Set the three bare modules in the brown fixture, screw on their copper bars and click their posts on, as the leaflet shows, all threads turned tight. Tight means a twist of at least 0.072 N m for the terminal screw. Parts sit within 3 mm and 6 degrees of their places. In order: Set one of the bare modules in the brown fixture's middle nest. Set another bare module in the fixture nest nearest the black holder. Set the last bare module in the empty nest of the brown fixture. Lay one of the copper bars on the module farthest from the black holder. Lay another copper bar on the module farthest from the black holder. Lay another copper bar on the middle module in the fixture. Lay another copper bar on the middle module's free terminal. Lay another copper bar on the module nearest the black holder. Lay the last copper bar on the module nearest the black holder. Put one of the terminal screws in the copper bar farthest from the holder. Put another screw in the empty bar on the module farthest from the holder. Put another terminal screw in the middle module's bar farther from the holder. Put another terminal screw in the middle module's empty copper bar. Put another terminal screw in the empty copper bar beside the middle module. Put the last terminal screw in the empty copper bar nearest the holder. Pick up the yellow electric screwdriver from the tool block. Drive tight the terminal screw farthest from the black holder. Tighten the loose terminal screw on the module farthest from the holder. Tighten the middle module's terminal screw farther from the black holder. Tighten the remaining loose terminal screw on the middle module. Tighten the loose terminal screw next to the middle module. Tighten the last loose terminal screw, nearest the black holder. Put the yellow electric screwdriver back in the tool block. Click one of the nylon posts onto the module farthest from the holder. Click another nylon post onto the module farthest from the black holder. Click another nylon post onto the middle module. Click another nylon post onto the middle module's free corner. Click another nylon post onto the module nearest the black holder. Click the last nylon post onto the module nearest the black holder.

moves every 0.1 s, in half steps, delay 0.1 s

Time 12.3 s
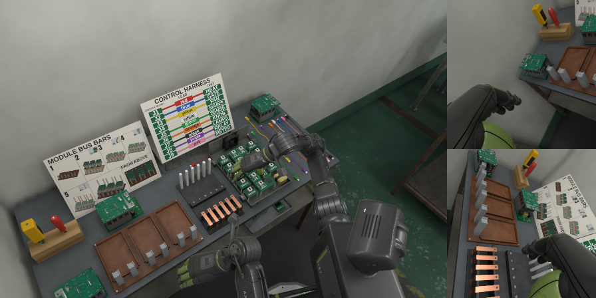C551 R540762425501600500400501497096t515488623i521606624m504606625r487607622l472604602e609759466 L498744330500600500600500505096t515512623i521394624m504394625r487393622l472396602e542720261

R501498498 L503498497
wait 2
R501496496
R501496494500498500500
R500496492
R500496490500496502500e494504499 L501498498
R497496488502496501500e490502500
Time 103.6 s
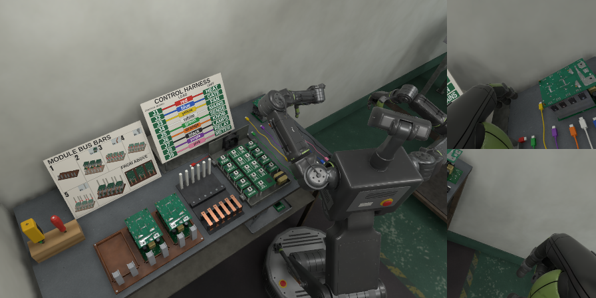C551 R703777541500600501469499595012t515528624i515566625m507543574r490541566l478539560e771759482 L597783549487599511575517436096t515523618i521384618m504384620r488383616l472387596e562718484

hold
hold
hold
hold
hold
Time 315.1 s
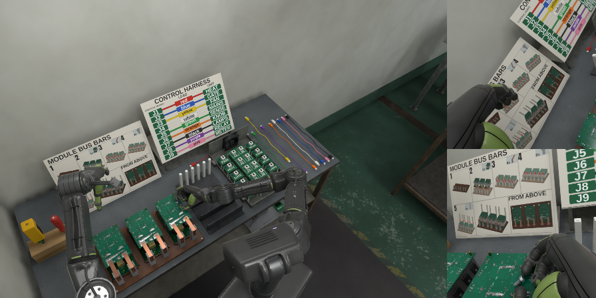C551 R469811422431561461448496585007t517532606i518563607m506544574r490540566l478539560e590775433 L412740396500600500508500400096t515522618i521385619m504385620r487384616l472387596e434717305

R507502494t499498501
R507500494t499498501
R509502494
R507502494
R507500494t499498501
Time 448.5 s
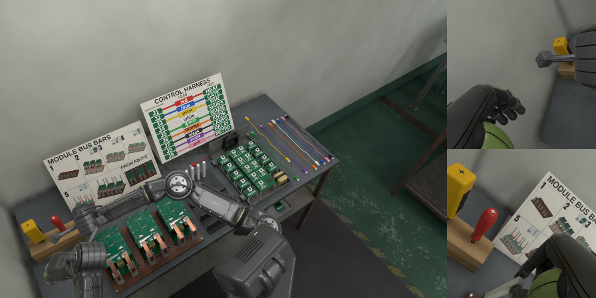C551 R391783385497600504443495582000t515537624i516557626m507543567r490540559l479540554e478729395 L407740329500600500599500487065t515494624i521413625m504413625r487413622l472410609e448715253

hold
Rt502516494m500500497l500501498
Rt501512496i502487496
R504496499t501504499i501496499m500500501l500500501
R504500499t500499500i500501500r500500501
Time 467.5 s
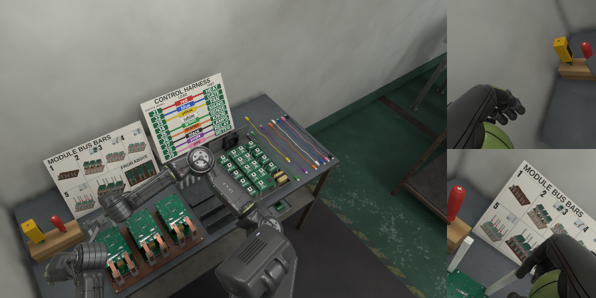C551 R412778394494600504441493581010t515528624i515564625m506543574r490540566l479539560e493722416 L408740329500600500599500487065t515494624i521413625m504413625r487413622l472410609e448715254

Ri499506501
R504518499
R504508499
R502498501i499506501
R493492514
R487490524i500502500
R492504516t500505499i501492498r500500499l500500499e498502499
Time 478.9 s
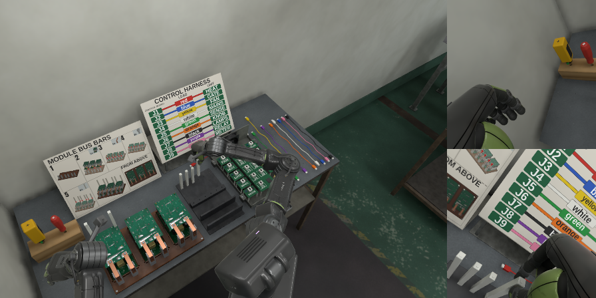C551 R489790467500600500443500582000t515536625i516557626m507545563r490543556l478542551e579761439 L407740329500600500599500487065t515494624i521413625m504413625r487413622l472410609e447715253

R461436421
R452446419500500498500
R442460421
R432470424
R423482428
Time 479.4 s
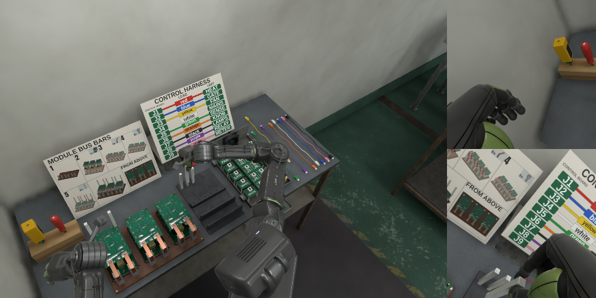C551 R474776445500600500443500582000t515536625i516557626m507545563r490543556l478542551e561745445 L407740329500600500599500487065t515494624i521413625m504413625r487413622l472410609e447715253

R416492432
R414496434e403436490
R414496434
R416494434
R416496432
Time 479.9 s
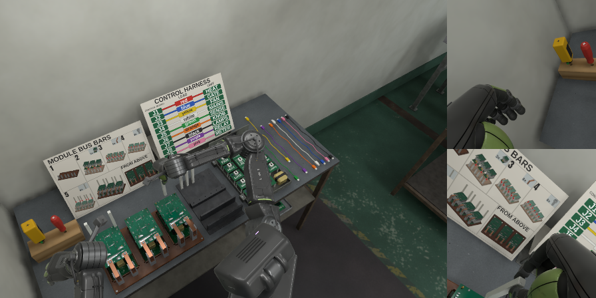C551 R453775429501600500443500582000t515536625i516557626m507545563r490543556l478542551e540731443 L407740329500600500599500487065t515494624i521413625m504413625r487413622l472410609e448715253

R416496434
R415496436e405470455
R417496436e407476448
R419496437e413484445
R432498446e428492449
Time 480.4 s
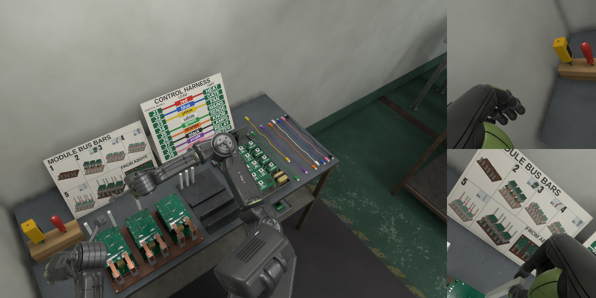C551 R430775412501600500443500582000t515536625i516557626m507545563r490543556l478542551e513723432 L407740329500600500599500487065t515494624i521413625m504413625r487413622l472410609e448715254

R446500455
R464506471
R477508483
R490506492
R499500496
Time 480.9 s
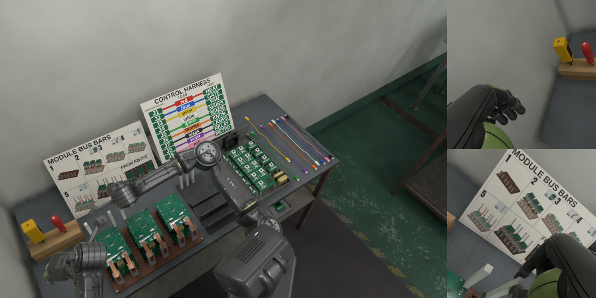C551 R418777403501600500443500582000t515536625i516557626m507545563r490543556l478542551e500722422 L407740329500600500599500487065t515494624i521413625m504413625r487413622l472410609e448715254

Rt503514495
hold
hold
hold
hold
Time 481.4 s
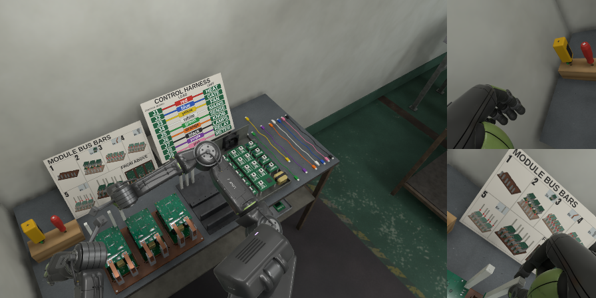C551 R418777403500600500443500582000t516536624i516557626m507545563r490543556l478542551e499723422 L407740329500600500599500487065t515494624i521413625m504413625r487413622l472410609e448715254

R502498501
hold
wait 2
R502502500
R503506503
R503510505
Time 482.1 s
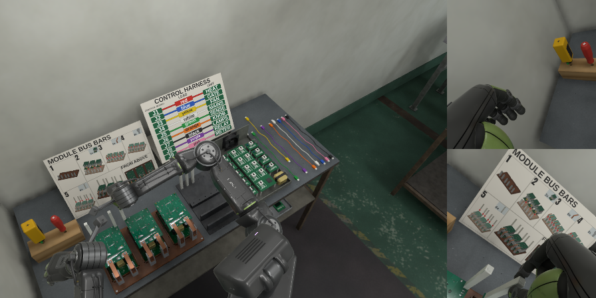C551 R418778404500600500443500582000t516536624i516557626m507545563r490543556l478542551e500723422 L407740329500600500599500487065t515494624i521413625m504413625r487413622l472410609e448715254

R503510505
R503510503
R503508503
R502508501
R502508500
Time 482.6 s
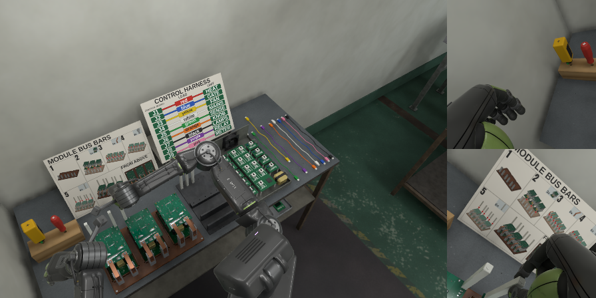C551 R419781405500600500443500582000t516536624i516557626m507545563r490543556l478542551e500724423 L407740329500600500599500487065t515494624i521413625m504413625r487413622l472410609e448715254

R501506498
R501504498
R501502498
hold
hold
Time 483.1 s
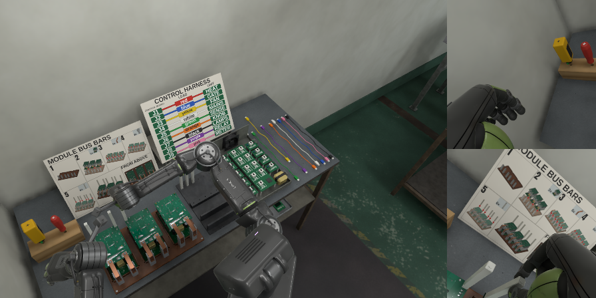C551 R418783405500600500443500582000t516536624i516557626m507545563r490543556l478542551e500725423 L407740329500600500599500487065t515494624i521413625m504413625r487413622l472410609e448715254

hold
R503498497500500502500
R505498497502500501500
R505498497503500503500
R505496497503498503500
R505498497503498503500
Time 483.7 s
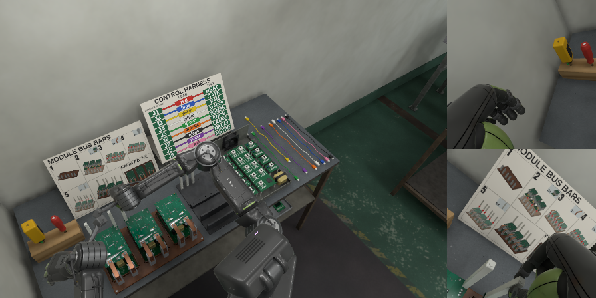C551 R419783405499600501443498582000t516536624i516557626m507545563r490543556l478542551e500725424 L407740329500600500599500487065t515494624i521413625m504413625r487413622l472410609e448715254

R505498497
R503498497502500501500t500514495
Rt501511497i502490497
Rt500504499i500496499
Rt501499500i500501500
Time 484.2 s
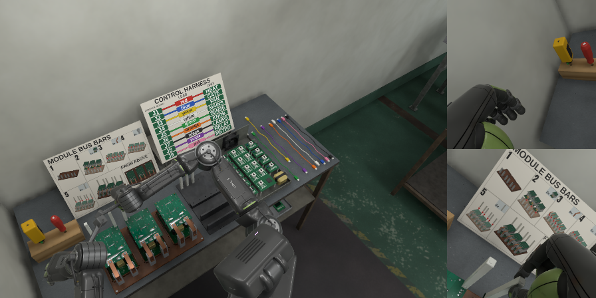C551 R419783405497600503443496582000t515536624i516557626m507545563r490543556l478542551e500725424 L407740329500600500599500487065t515494624i521413625m504413625r487413622l472410609e448715254

Rt501497500i500503500
Rt501495500i500505500
Rt500492499i499508499m500498503r500498504l501498503
Rt499494500m500499504r500499504l501497504
Ri499503500m500500506r500498507l500498504
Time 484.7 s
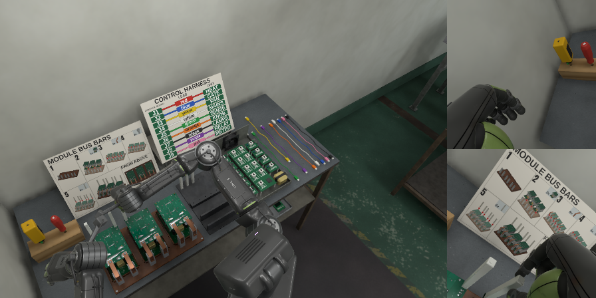C551 R419783405497600503443496582008t516531625i516562626m507545563r490543556l478542551e500725424 L407740329500600500599500487065t515494624i521413625m504413625r487413622l472410609e448715254

Rm500500504r500500504l501498504
Rt499500500i500499500m500498505
Rm499498504r500500502l501499503
Rt500501500m499499504r500500502
hold
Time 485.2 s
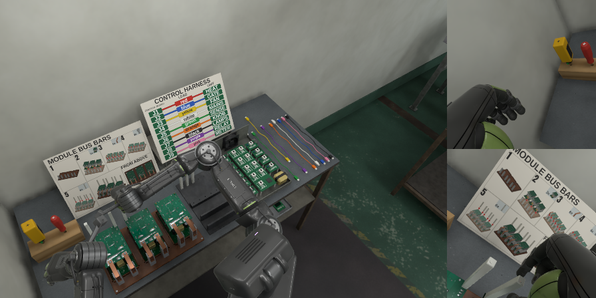C551 R419783405497600503443496582012t515527624i515565625m506542572r490541563l479538557e500725424 L407740329500600500599500487065t515494624i521413625m504413625r487413622l472410609e448715254

Rr500500502l500500501
Rm500501501
Rm500501501r500499501l500501501
R503490497r500499501
R503478497
R503462497
R504456493e504478493
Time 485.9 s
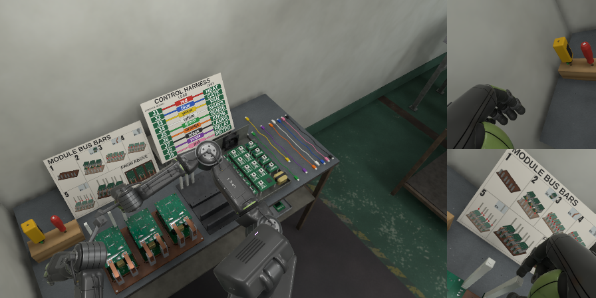C551 R419781405497600503442496582011t515528625i515566625m506543574r490540566l479539559e501725424 L407740329500600500599500487065t515494624i521413625m504413625r487413622l472410609e448715254

R512470483e502480493
R517490475
R514506480
R506514490
R501516498
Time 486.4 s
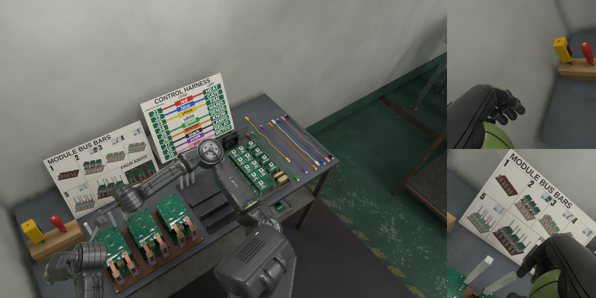C551 R422776401497600503442495582011t515528625i515566625m506543574r490540566l479539559e502721423 L407740329500600500599500487065t515494624i521413625m504413625r487413622l472410609e448715254

R502514500
R504514499
R504518499
Ri499502501
Ri499504502
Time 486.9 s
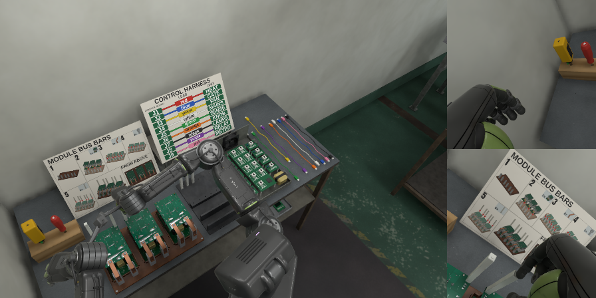C551 R422778400495600504443494582010t515528625i516563624m506543574r490540566l479539559e501722423 L408740329500600500599500487065t515494624i521413625m504413625r487413622l472410609e448715254

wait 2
R502518500i500504501
R502520500
hold
Ri499505501
hold
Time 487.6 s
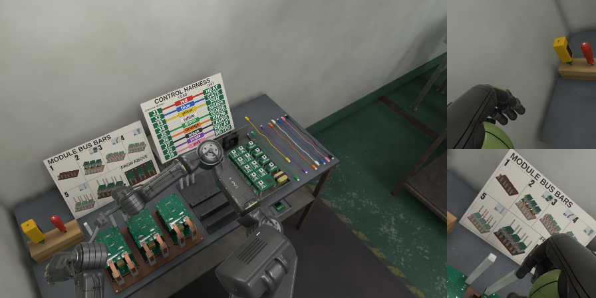C551 R422778401495600504443494582011t515528625i515564625m506543574r490540566l479539559e501722423 L408740329500600500599500487065t515494624i521413625m504413625r487413622l472410609e448715254

Ri499506501
R504518499
R504508499
R503500503i499506502
R493492514
R487492524t500502500i500503501
R490506519t500501500i500497499
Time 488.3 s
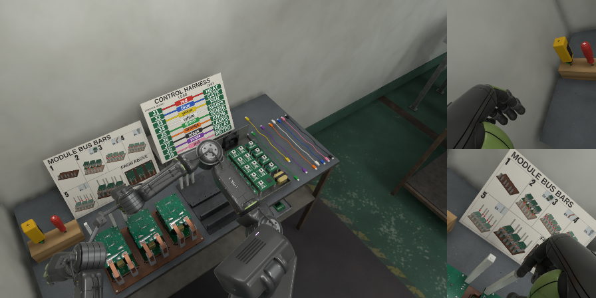C551 R421777402497600504443495582013t515528625i515568626m506543574r490540566l479539559e501722423 L407740329500600500599500487065t515494624i521413625m504413625r487413622l472410609e448715254

R496522509i501495499
R500528502i500497499
R502524500e496506499
R501512498
hold
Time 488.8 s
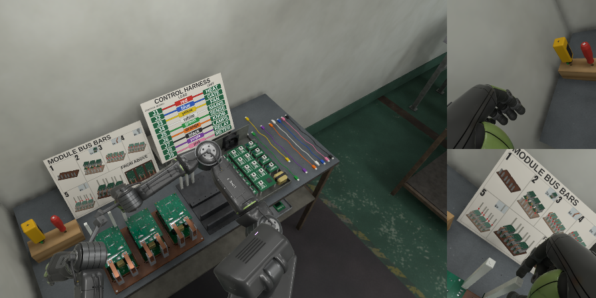C551 R419783405497600503443496582010t515529625i515565625m506543574r490540566l479539559e500725424 L407740329500600500599500487065t515494624i521413625m504413625r487413622l472410609e448715253

R503498497
hold
Rt499505500i500496500
hold
Rt500505500i500496500
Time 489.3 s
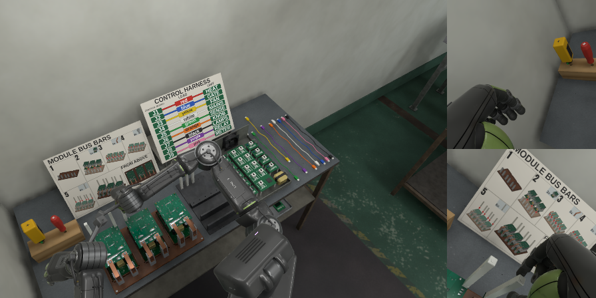C551 R420783404497600503442496582007t515531625i515563625m506543574r490540566l479539559e500725424 L407740329500600500599500487065t515494624i521413625m504413625r487413622l472410609e448715253

Rt500505500i500495500
Rt500505500
Rt500505500i500495500
Rt501503499i501497499
Rt501509497i501491497m500500498r500500498l500500499
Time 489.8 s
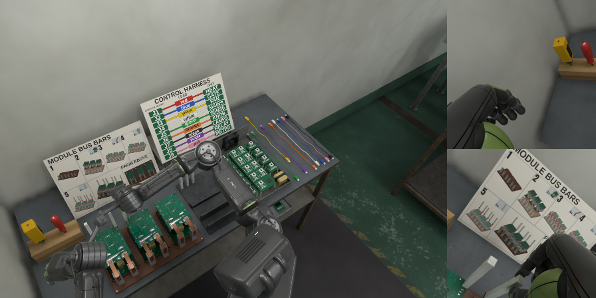C551 R419783404497600503443496582000t515536625i516559626m506543574r490540566l479539559e500725424 L407740329500600500599500487065t515494624i521413625m504413625r487413622l472410609e448715254

Rt502514494i503485494m500500497r500500497l500500497
Rt502516494i503484494l501500497
Rt501516494i503484494m500500497r500500497
R501494498m500500497r500500497l501501498
R501492498m500500497l500500498
R500490498m500500497r500500497l500500498
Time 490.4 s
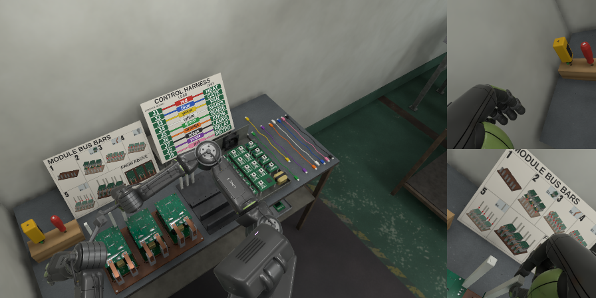C551 R420783405497600503443496582000t515537624i516558625m506544569r490540561l479540555e500725424 L407740329500600500599500487065t515494624i521413625m504413625r487413622l472410609e448715254

R501490498m500500497r500500497l500500498
R501490498
Rm500500497r500501497l500501498
hold
hold
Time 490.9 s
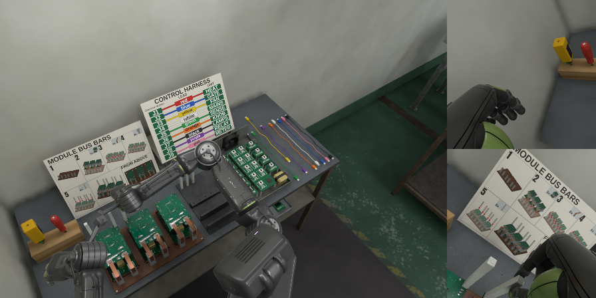C551 R419783405497600503443496582000t515537624i516558625m506544565r491540558l479540553e500725424 L407740329500600500599500487065t515494624i521413625m504413625r487413622l472410609e448715253

R502496500t501508497i501492497
R502498500t500501500i500501500m500500501r500499501l500500501
R501498498t500498500i500502500
Rt500496500i500504500
Rt500492500i499507500m500500502r500500502l500500502
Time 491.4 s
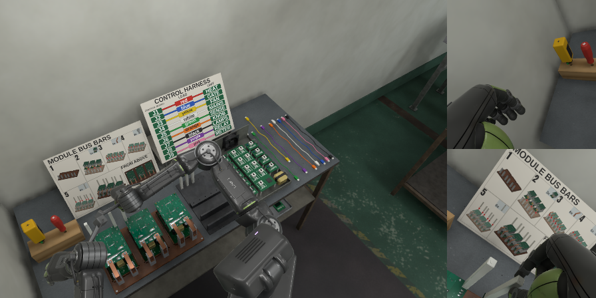C551 R419783405497600503443495582003t515535625i516560625m506544566r491540558l478541553e500725424 L407740329500600500599500487065t515494624i521413625m504413625r487413622l472410609e448715253

Ri499507500m500501504r500500502l501498503
Rt500495500i499504500m500500504r499501505l501498503
Rm500501504r500500504l501499503
R504500499m500500502r500499503l500500502
R504502499m500500502r500500502l500500502
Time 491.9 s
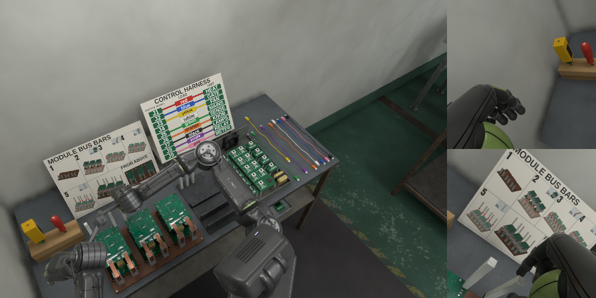C551 R419783405497600503443496582013t515528625i515566625m506544570r490540563l479539557e500725424 L407740329500600500599500487065t515494624i521413625m504413625r487413622l472410609e448715253

Rm500500502r500500502l500500502
R501498498m500500502
Rm500500502r500500502l500500502
Rl500500501
R501490498m500500501
R501478498m500500501
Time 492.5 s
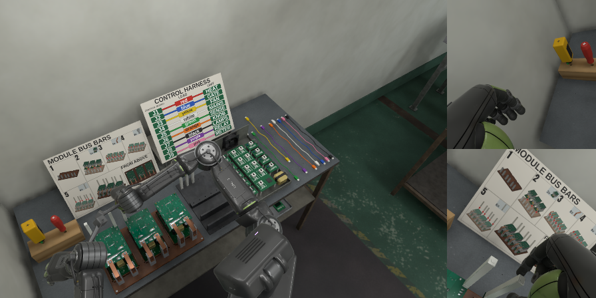C551 R419784404497600503443496582013t515528625i515566625m506544573r490540566l479539560e500725424 L407740329500600500599500487065t515494624i521413625m504413625r487413622l472410609e448715254

R509464504
R519452512
R538458528
R560478552498500499500e561498541
R576496568e580508551
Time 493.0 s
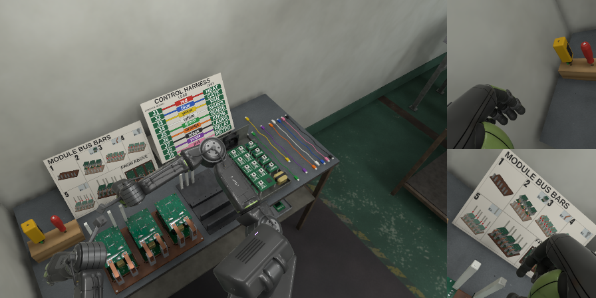C551 R425774409497600503443496582012t515528625i515566625m506544574r490540566l479539560e509722429 L407740329500600500599500487065t515494624i521413625m504413625r487413622l472410609e448715253

R583500573e588516551
R585500572500500498500
R583498571499502496500
R582500569
R583498571500500498500
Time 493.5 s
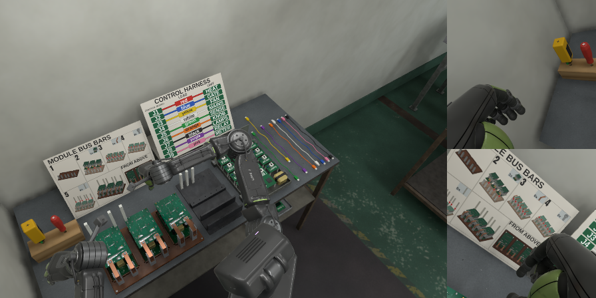C551 R447775429499600501443498582012t515528625i515566625m506544574r490540566l479539560e535730442 L408740329500600500599500487065t515494624i521413625m504413625r487413622l472410609e448715254

R581500571500500498500
R581504571
R577514574500500498500
R571528575
R563538575
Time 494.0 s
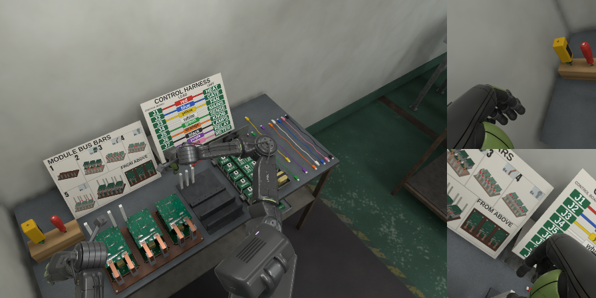C551 R468777449500600500443500582012t515528625i515566625m506544574r490540566l479539560e559745445 L408740329500600500599500487065t515494624i521413625m504413625r487413622l472410609e448715253

R561546574
R553554566500502500500
R543562551
R528556532e528526489
R513542513e517516494
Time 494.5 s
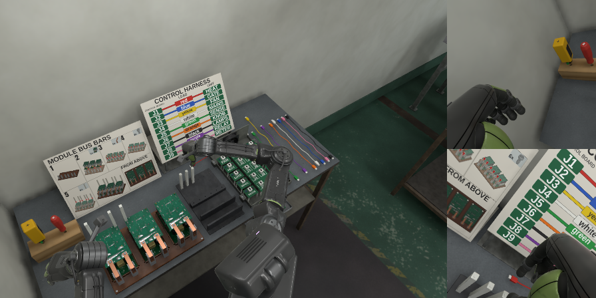C551 R481791466500600500443500582012t515528625i515566625m506544574r490540566l479539560e572754442 L407740329500600500599500487065t515494624i521413625m504413625r487413622l472410609e448715253

R504524501e505510497
hold
hold
hold
R501498498
hold
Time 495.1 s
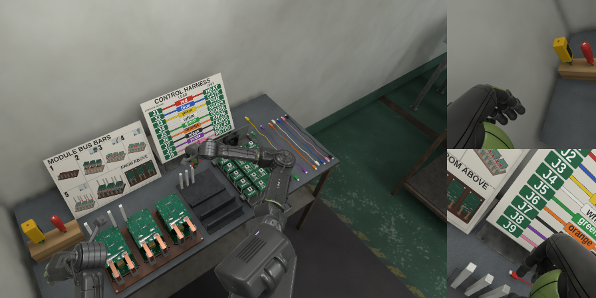C551 R483797468500600500443500582012t515528625i515566625m506544574r490540566l479539560e574757441 L407740329500600500599500487065t515494624i521413625m504413625r487413622l472410609e448715253

R501502498t500503499i500497499
R501512496500498500500t500508498i500493498m500500499r500501498l500500499
R501524496t500503500i500498500m500499500r500501500l501500500
R501532498t500505499i500496499m500500499r500500499l500500499
R501534498t501508498i501493498m500500497r500500497l501500497
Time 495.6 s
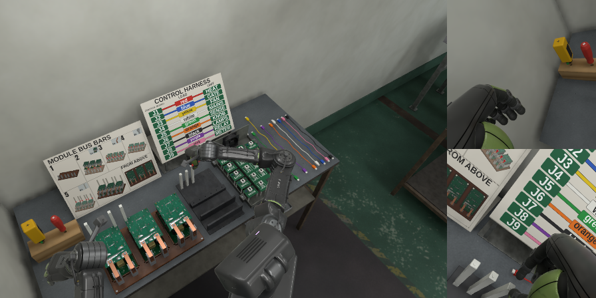C551 R483801468500600500443500582005t515533624i516562625m507543573r490541565l479539559e574757441 L407740329500600500599500487065t515494624i521413625m504413625r487413622l472410609e448715253

R501528498t501500500i500499500m500500501r499500500l500501500
R501516498t500502500i500498500m499500500r499500500l500501500
R501506498t499493502i499505502m500500502r500500502l500500502
Rm500500501r500500502
Rt499495501
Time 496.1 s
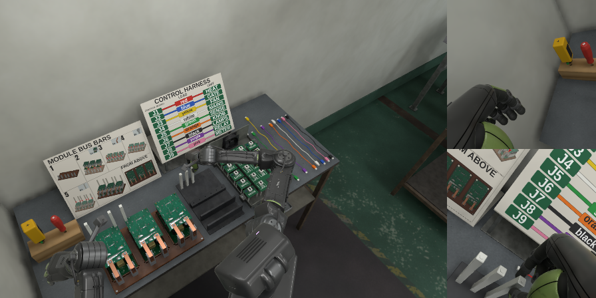C551 R483807468500600500443500582007t515531624i515563625m506544573r490540565l479539559e574757441 L407740329500600500599500487065t515494624i521413625m504413625r487413622l472410609e448715253

Rt500505500i501495500
Ri501494500
hold
Rt500505500i500494500
Rt500503499i500496499
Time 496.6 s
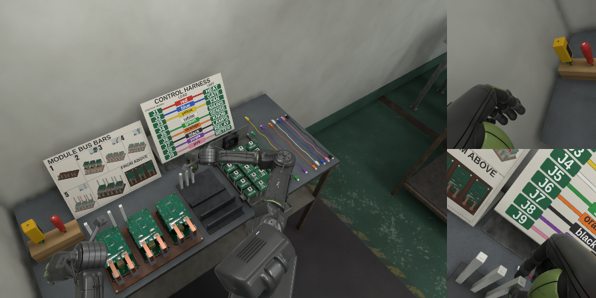C551 R483807468500600500443500582001t515535625i516559626m507543574r490540566l479539559e574757441 L407740329500600500599500487065t515494624i521413625m504413625r487413622l472410609e448715253

Rt501507497i501492497m500500498r500500498l500500499
Rt501512495i502488495m500500497r500500497l501500497
Rt501513495i502488495
Rt501513496m500500497r500500497
Rm500500497r500500497l501500497
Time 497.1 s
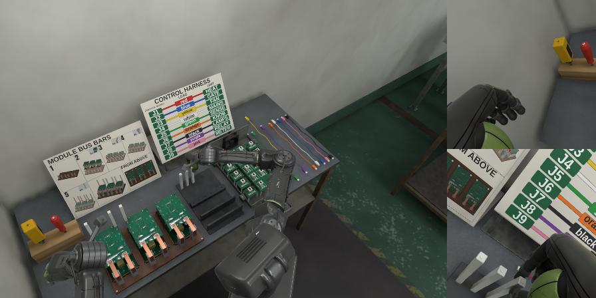C551 R483807468500600500443500582000t515536624i516557625m507544571r490540563l479539557e574757441 L407740329500600500599500487065t515494624i521413625m504413625r487413622l472410609e448715253

Rm500500497
Rm500500497r500500497
Rm500500497r500500497l500500498
hold
R501498498m500500497r500501497l500501498
hold
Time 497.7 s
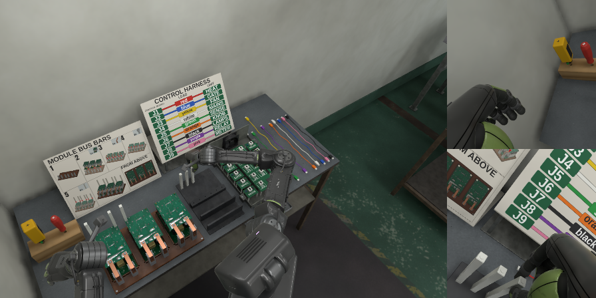C551 R483807468500600500443500582000t515536624i516557625m507544566r490540558l479539553e574757441 L407740329500600500599500487065t515494624i521413625m504413625r487413622l472410609e448715253

hold
Rt502512496m500501498r500501499l500501499
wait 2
Rr499501499l500501499
R500494498
hold
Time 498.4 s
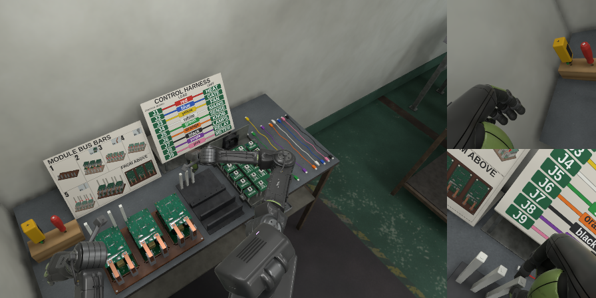C551 R483807468500600500443500582000t515536624i516557625m507545563r490542556l478542551e574757441 L407740329500600500599500487065t515494624i521413625m504413625r487413622l472410609e448715253

hold
hold
R501486496
R501474496
R503462495
R504454493
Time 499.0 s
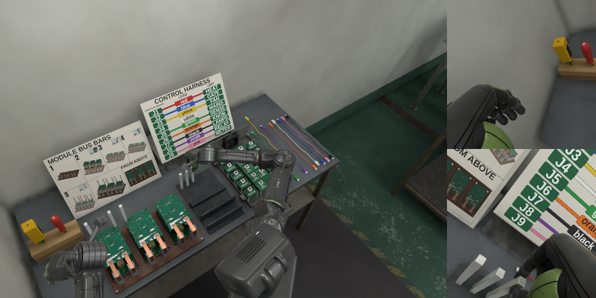C551 R483804468500600500443500582000t515536624i516557625m507545563r490542556l478542551e574757441 L407740329500600500599500487065t515494624i521413625m504413625r487413622l472410609e448715253

R504444483
R505434470
R499426453
R491422438
R479426429
